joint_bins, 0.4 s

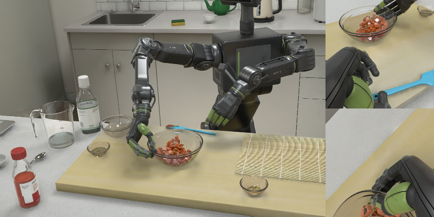R joints -44 120 19 68 -67 22 -78, 628 -578 97, 77 42 -49, 24 -89 -40, 1, tips 15 37 124, 21 54 125, 4 52 126, -13 51 122, -28 50 110. L joints 97 -17 -93 53 104 -41 38, 461 -330 83, -33 -44 -84, -76 65 -4, 17, tips 17 -23 106, 17 -67 108, 6 -44 74, -10 -40 66, -22 -39 59. Torso joints 420. Camera 1818 -751 779, -90 17 -41, 21 97 -7

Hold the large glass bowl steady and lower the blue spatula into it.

128 128 128 128 128 128 128 0 128 128 128 128 128 128 128 128 128 128 128 128 128 128 128 133 121 123 129 104 119 139 35 128 127 127 128 130 128 128 128 127 128 128 127 128 128 128 127
